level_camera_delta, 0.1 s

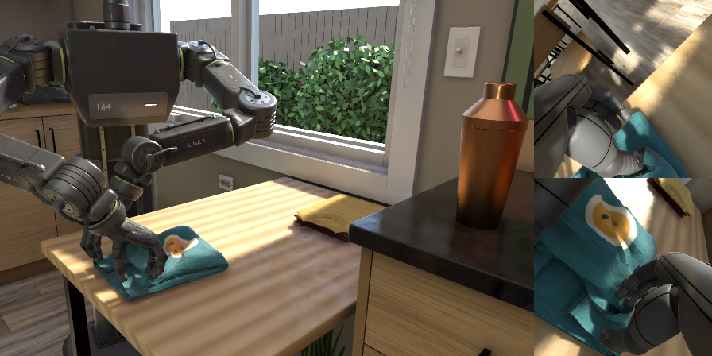R -226 382 679, -3 100 -3, 79 5 62, 34, tips 12 16 105, 18 63 105, 3 63 105, -11 63 102, -23 65 92. L -313 381 773, 7 100 7, 78 -10 62, 34, tips 13 -16 104, 18 -63 105, 3 -63 105, -11 -63 102, -23 -65 92. Base. Camera 421, 1 28 96, 100 -2 0

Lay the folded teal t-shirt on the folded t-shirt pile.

R491501492500500500501t500499499i500501500m500501500r500500500l500500499 L493501494497500503499t500500500i500500500m500499500l500500500
